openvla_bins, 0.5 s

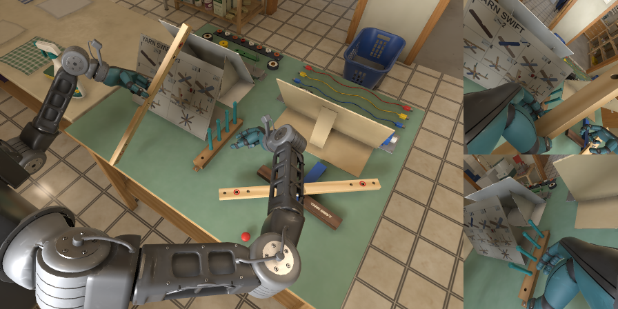R 19 -42 958, -85 26 46, 33 -42 85, 50, tips 15 14 124, 24 79 126, 6 79 125, -10 40 66. L -267 -198 931, 78 62 1, -26 33 -91, 30, tips 14 -24 124, 23 -69 125, 6 -69 125, -10 -42 56. Base. Camera 1751, 0 -57 -82

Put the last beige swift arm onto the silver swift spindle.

28 79 128 97 95 222 132 128 128 128 128 128 128 128 128 128 128 128 128 152 106 141 60 149 63 40 128 128 128 128 128 128 128 128 128 128 128 128 128 128 128
